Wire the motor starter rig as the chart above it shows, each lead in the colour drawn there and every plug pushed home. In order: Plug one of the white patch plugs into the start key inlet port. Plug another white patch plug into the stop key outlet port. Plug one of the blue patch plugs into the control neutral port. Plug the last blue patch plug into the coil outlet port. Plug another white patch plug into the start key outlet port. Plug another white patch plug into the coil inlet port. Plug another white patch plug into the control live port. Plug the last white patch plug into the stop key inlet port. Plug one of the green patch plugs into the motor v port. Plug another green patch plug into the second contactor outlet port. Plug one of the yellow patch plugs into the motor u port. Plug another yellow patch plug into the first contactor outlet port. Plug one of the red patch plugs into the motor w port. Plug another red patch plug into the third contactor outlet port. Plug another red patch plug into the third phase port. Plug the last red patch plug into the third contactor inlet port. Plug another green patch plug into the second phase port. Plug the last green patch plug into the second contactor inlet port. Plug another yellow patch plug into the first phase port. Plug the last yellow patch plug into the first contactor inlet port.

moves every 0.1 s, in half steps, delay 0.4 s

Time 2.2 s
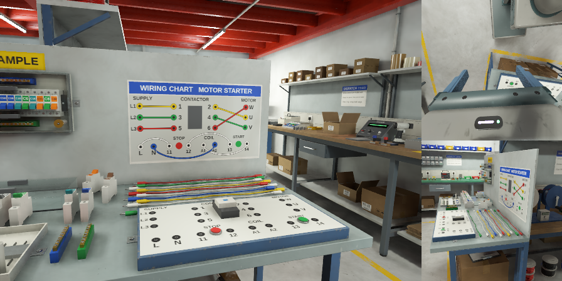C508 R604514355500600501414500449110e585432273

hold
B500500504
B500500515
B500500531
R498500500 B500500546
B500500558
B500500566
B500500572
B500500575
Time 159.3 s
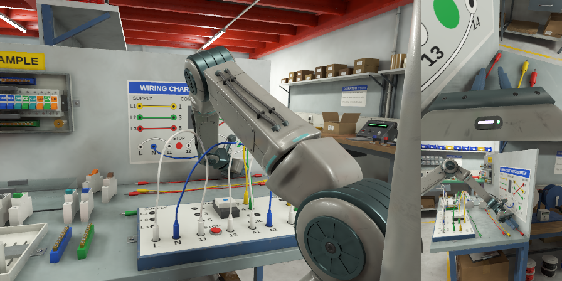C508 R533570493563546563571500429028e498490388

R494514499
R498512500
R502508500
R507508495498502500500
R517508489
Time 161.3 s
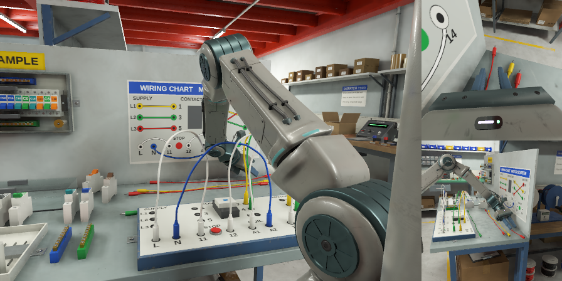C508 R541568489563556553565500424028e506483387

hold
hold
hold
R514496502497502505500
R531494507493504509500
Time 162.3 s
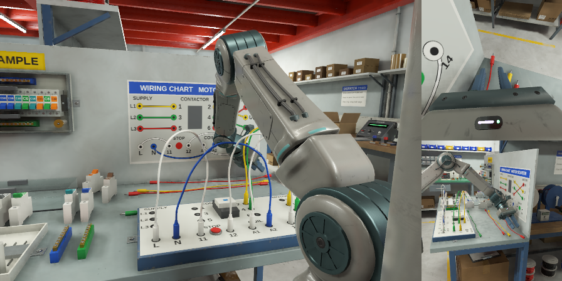C508 R548565491561562550564500423028e513481389

R509526509
R500516502
R500510500
hold
hold
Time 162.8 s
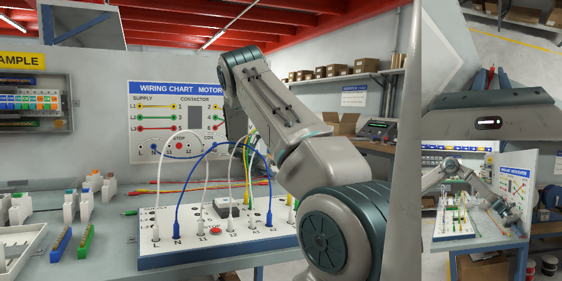C508 R557573499558557558571500429028e515487395

R500508500498500500473
hold
hold
hold
R504506497
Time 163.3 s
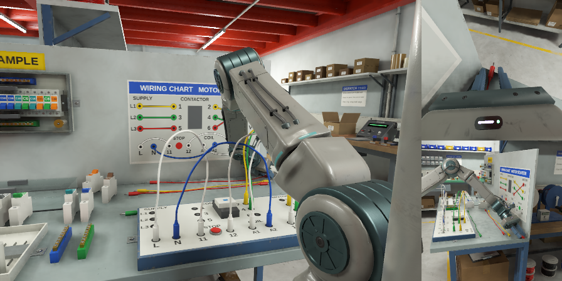C508 R557573499558557558571500429027e513489395

R504496497
R503484493
R500474484493504507500
R497472470484508517500
R499474454476510526500
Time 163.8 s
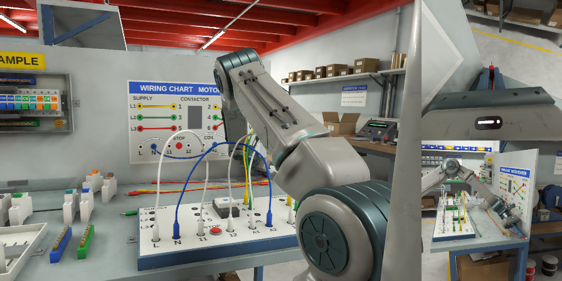C508 R556573499558557559571500430011e513489395

R497476440471508533500
R492476424467508537500
R492476412464510542500
R491478404462510544500
R490480398463510546500
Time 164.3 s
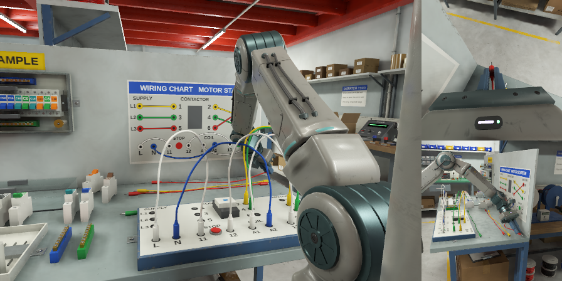C508 R557567492552571547567500426011e523480391

R490482394463510548500
R489482392463510550500
R489484390464508552500
R489484392464508552500
R488486397467508548500
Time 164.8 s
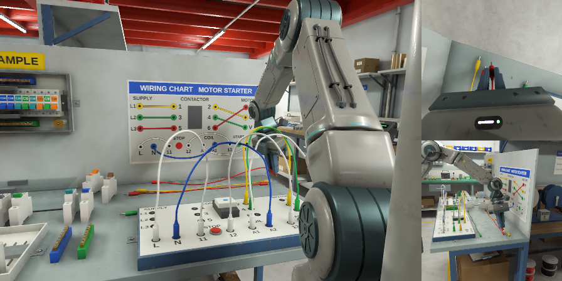C508 R555562467522596517561500420011e545467381

R489488403469508545500
R490492408472508543500
R491496418476506538500
R492500432481504531500
R494506448484504525500
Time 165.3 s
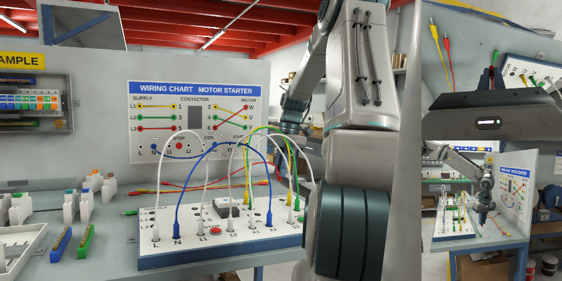C508 R552558440479597487555501416011e560462371

R498512472
R500516490
R500512498
hold
hold
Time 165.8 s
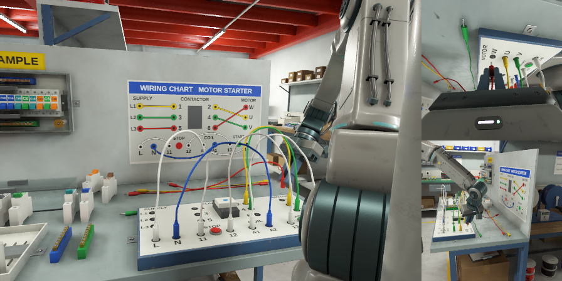C508 R550558422452583472551500414011e568462366

hold
hold
R500502500
R500506500498500502500
R500510500
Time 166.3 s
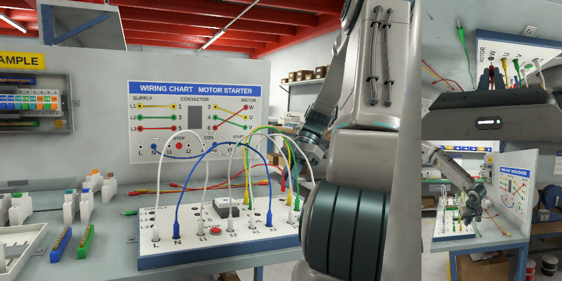C508 R550560422452583472551500414011e569462367

R502512500498500502500
R498510498
R496508499
R496506499
R498506498
R500508500
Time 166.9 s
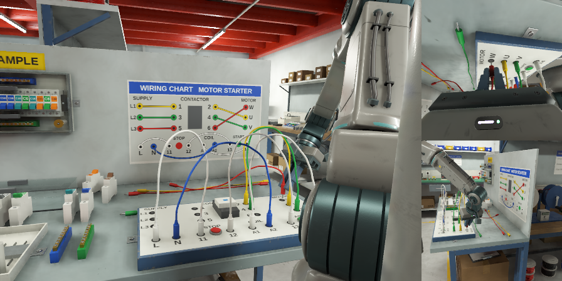C508 R550562422450582471551500414011e570463368

R500510500
R498514500
R500514500
R500516500
R500516500
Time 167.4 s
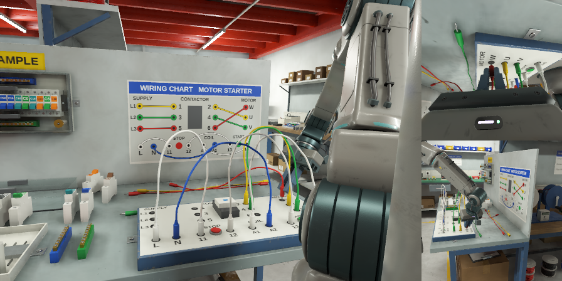C508 R550564421450582471551500414011e570464369

R498518500
R498520500
R498518500
hold
R498510500
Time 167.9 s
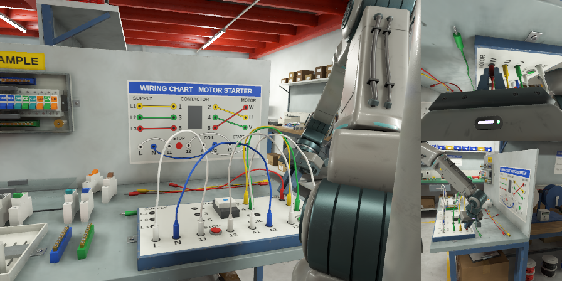C508 R550566421450581470551500414011e571465370

R498506500
R498502500
hold
hold
R500502500500500500513
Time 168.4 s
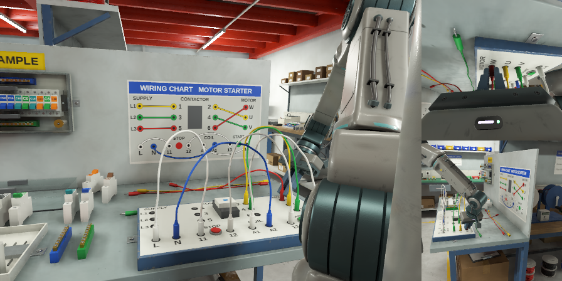C508 R550567422450581470551500414011e571465371

hold
hold
hold
R502496502
R507486505
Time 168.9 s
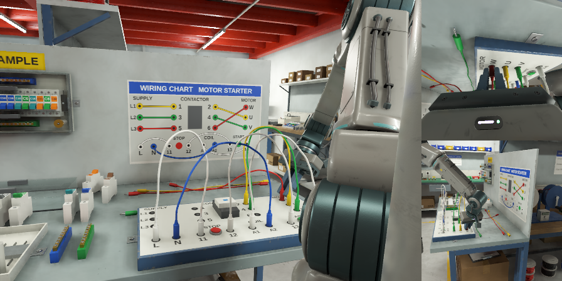C508 R550567422450581470551500414024e571465370

R515474508
R522462513
R527456516
R531452519
R528452522500506500500
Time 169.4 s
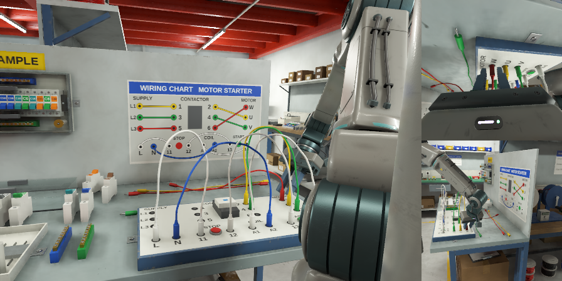C508 R551565422450581470551500414024e571465370

R516458526501516496500
R502466528504526489500
R491472532506534485500
R481476535507542481500
R473482537505550479500
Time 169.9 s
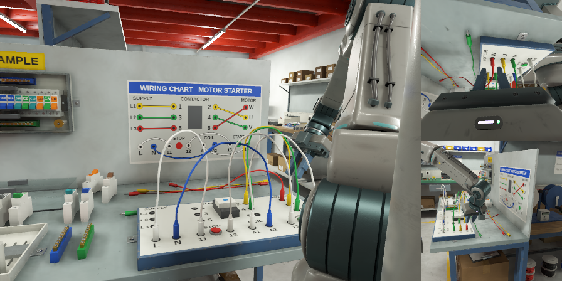C508 R558553427450582472548500412024e571464368

R469486533502556475500
R463488534502560473500
R459490533500562474500
R454494529496566472500
R451496526492570473500
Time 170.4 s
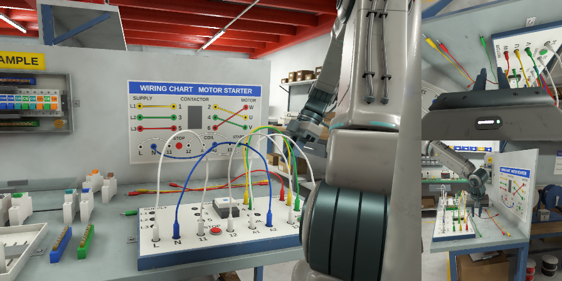C508 R554546436457590494512499401024e564458362

R449498522488572476500
R446500518484572478500
R444502519483574480500
R442502515481578483500
R439502511479580485500
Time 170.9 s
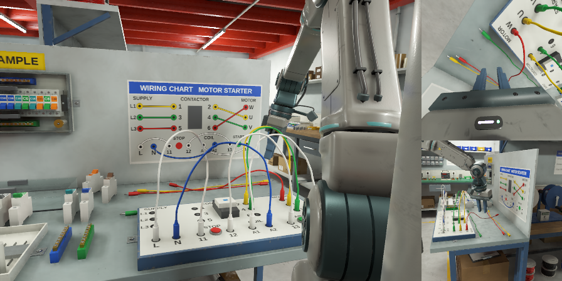C508 R542544443482598509454500411024e550454357

R439504511478582487500
R439508511474584492500
R437508510473586496500
R437508510474586500500
R437508510474586504500
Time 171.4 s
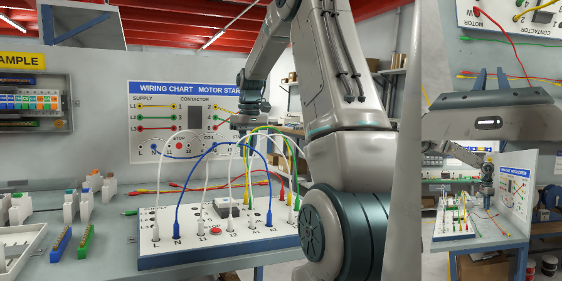C508 R526544447501600498408500462024e539457366

R439508510475586510500
R441508509478586514500
R443508511480586515500
R443510511483584519500
R445510511485584521500
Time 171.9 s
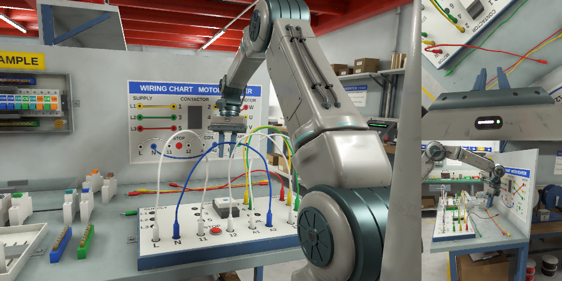C508 R509546450490596476408500538024e530468380

R449510512490582524500
R451510512494580525500
R455512511496578525500
R457512509500574524500
R461512510504568524500
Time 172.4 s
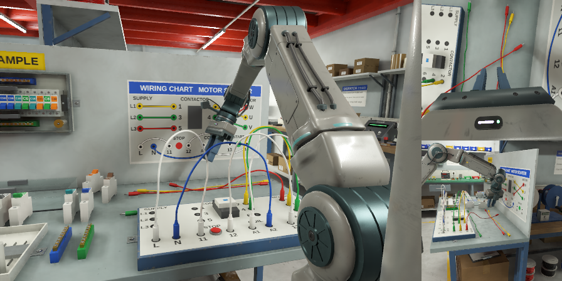C508 R494549453456588481461500592024e530470383

R465512509507564521500
R469514509509558521500
R473516506511552521500
R481518507511544519500
R486520504510534515500
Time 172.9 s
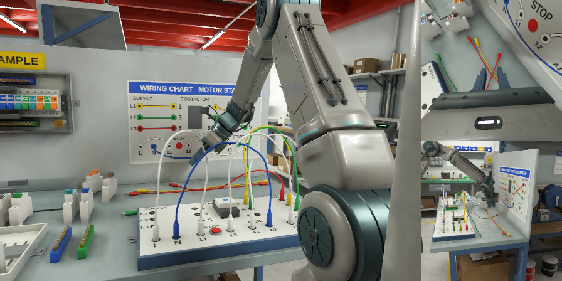C508 R482552456435574518527500596024e531463374

R489520506508524511500
R489520508
R491514509
hold
hold
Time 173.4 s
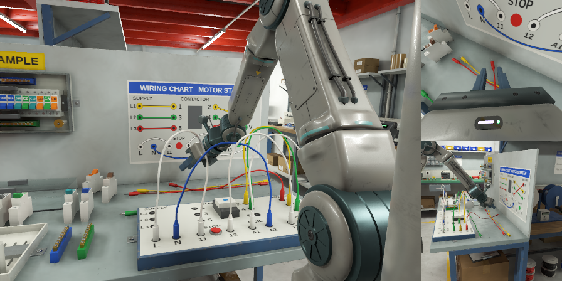C508 R477557458438560550563500578024e533460369

hold
hold
R482510513497490496500
R464522526495478493500
R457534535495472493500
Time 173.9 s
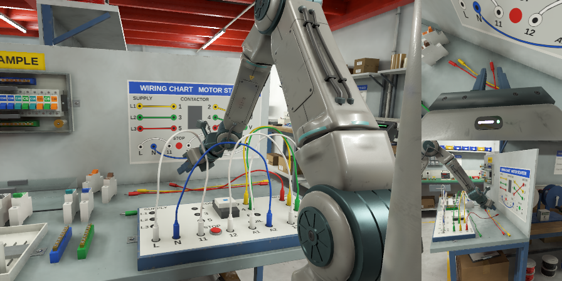C508 R475559459438558552565500576024e531461372

R462540532497470496500
R476542518503470506500
R491542509506476513500
R499532504506486511500
R496524503
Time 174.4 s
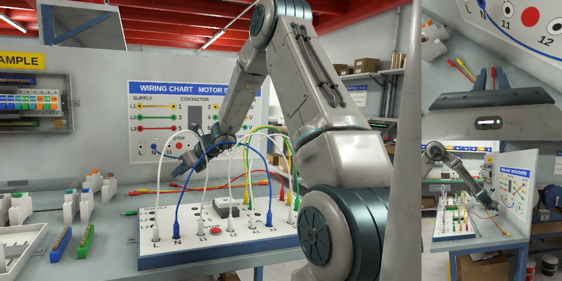C508 R468564464433563541552500585024e530467379

R496516501
R500510500
hold
hold
R500506500498500500476
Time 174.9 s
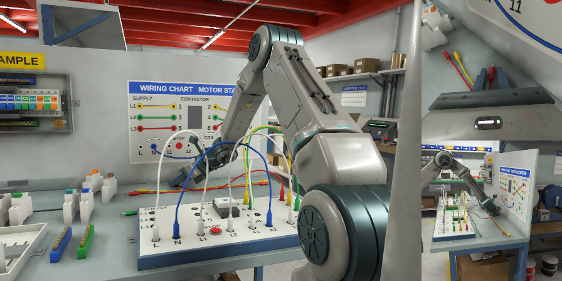C508 R465573467425557532539500592024e531477391

hold
hold
hold
R500504498
R498494498
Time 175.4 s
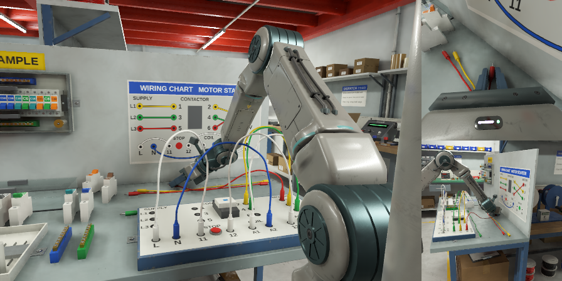C508 R466574467424556532539500592011e531478391

R497484496
R496472488496496488500
R497470478490494475500
R495470466486492464500
R496472458485490458500
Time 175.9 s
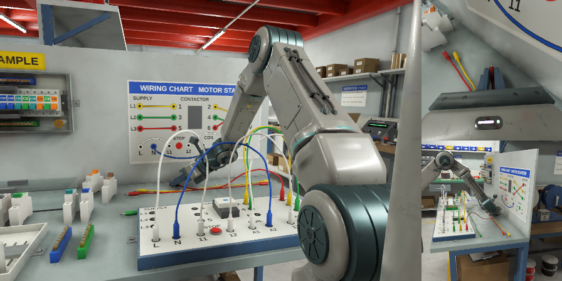C508 R465573467424557532539500592011e531477391

R499470452484488452500
R502472445482488448500
R504472437481490440500
R510472432482492436500
R513470427483492432500
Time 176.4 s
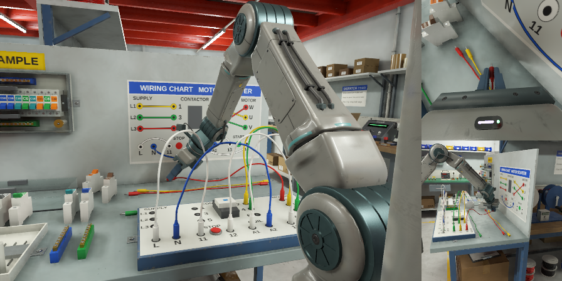C508 R464565459441578520532500595011e522470380

R521472424481492430500
R530474422481494430500
R540474421483494432500
R552474419486494437500
R564474417487494445500
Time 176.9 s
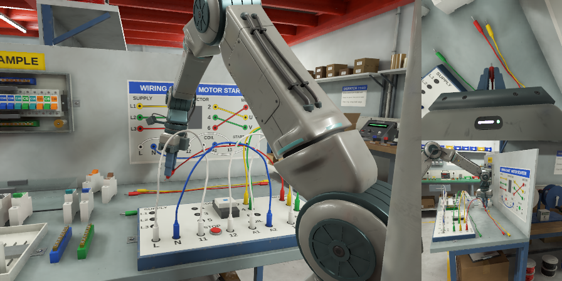C508 R467558441491600503524500597011e504466365

R580478419489496457500
R593480421491496467500
R603486423492496477500
R606492427496496484500
R607500435497496492500
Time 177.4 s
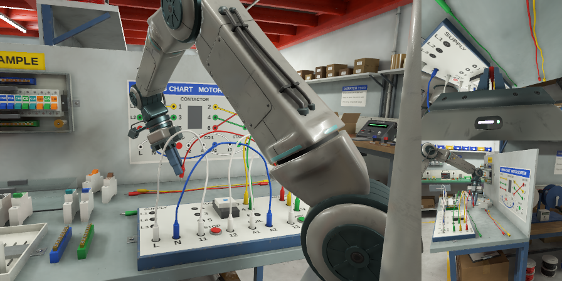C508 R480551420544589492519499598011e493467355

R605510443
R594522455
R582530465498498502500
R566540482
R552544496501498504500
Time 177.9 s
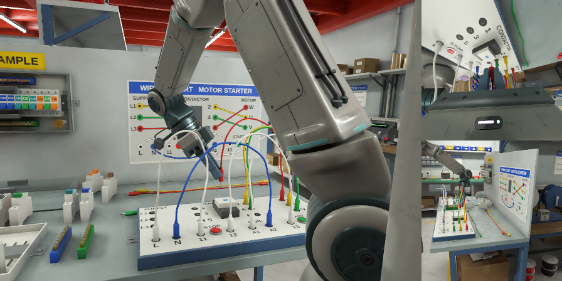C508 R507549403558581491516499599011e505457342

R529536502
R510522500500500502500
R500510500
hold
R500500500
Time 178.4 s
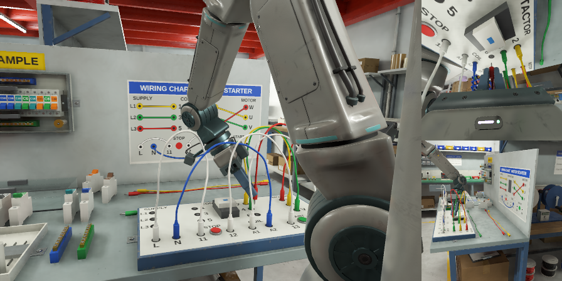C508 R525559397556582492515500599011e515452340

hold
hold
hold
hold
hold
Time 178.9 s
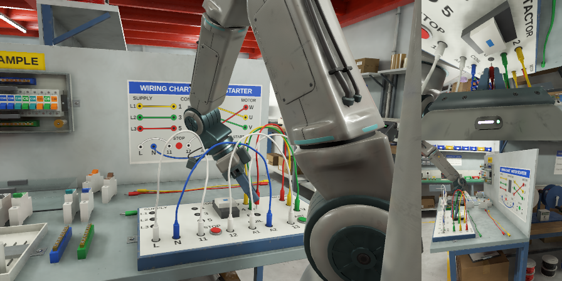C508 R526561397556583492515500599011e513453341

R500502500
R500506500
R500510500
R500512500498500498500
R500512500
R502510500
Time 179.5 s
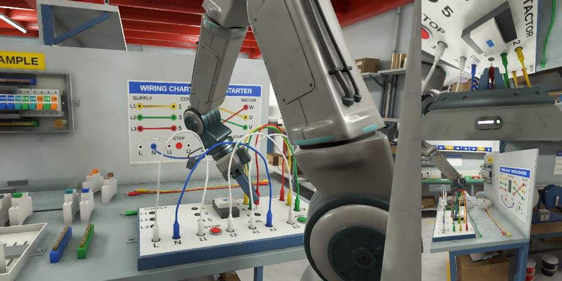C508 R526561397556583492515500599011e513453341

R506508499
R506506499
R502506500
R500508500
R500510500
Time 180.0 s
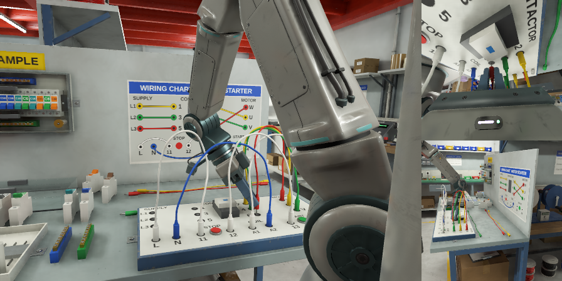C508 R526564397556582491515501599011e511454343

R500512500
R500516500
R500516500
R500516498
R500520500
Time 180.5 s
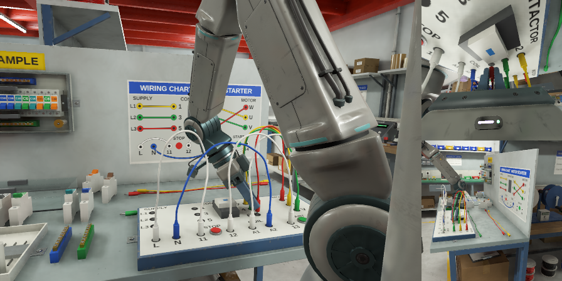C508 R526565397557582491515501599011e510455343

R500522500
hold
R500512500
R500508500
R500504500
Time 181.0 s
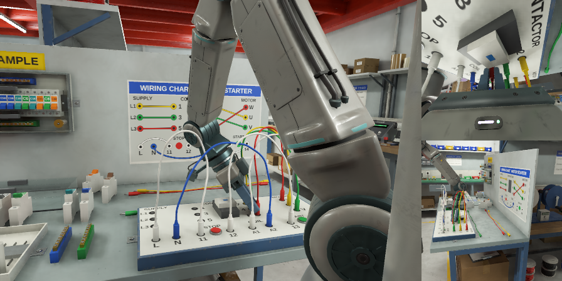C508 R526568397558581491515500599011e507456344

R500502500
hold
hold
R500502500500500502510
R500502500500500502508
hold
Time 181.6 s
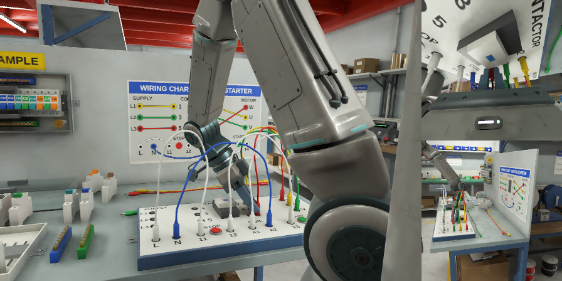C508 R526568397557582491515501599011e508456344

R500500498500500500500
R498496500
R492488501
R484476504500500498500
R474464504
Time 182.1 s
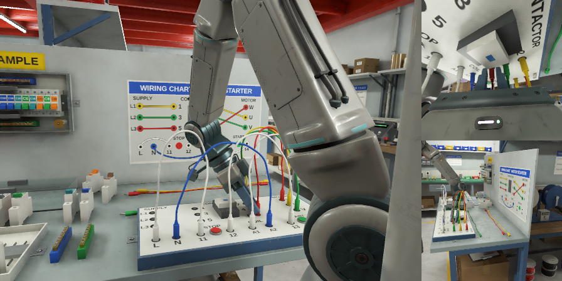C508 R526568397556582491515500599019e508456344

R468456505
R466452505
R461454510501500504500
R450462520502498514500
R440474530504494524500
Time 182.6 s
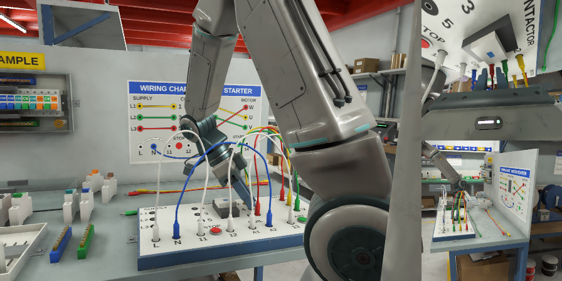C508 R523563398557582491515501599019e509455343

R429484539503490534500
R422492546504488542500
R417498551504488550500
R414502556502488554500
R410508560501486559500
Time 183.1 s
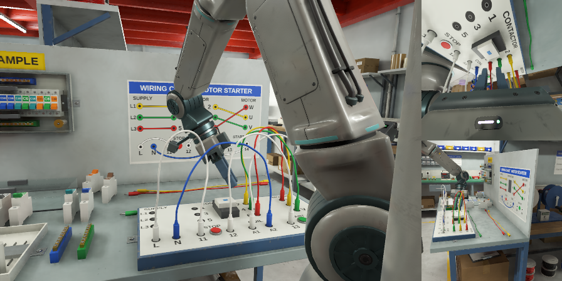C508 R511552402549587493513500599019e513453340

R406512561499484561500
R409516563500484563500
R409518565498486563500
R411520564495486561500
R414522562493486562500
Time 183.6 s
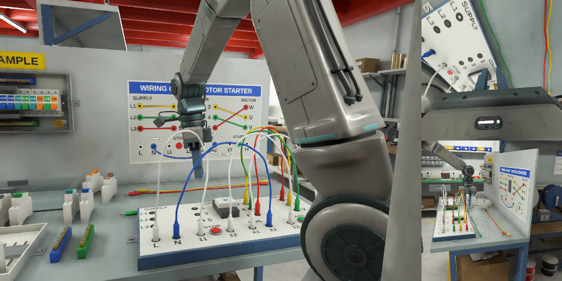C508 R488551415507600499501501600019e515453344

R418522559491486560500
R423522554491486556500
R431526549492488550500
R440526542491490544500
R448524532491492536500
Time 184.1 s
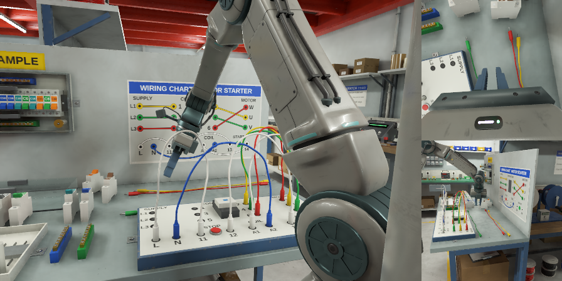C508 R464556431455589493485501599019e514461363

R459524523494494525500
R473522508
R488518500
R495510497
hold
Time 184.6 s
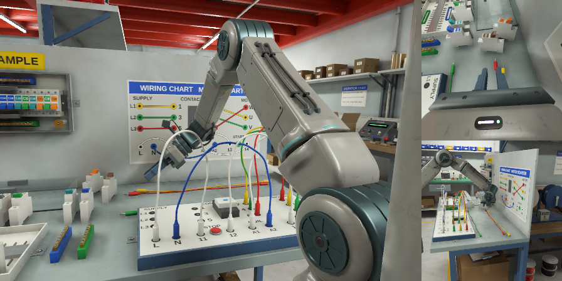C508 R447561444424562480474500597019e514477386

hold
hold
R491510495500504502500
R483520493500506502500
R478528491
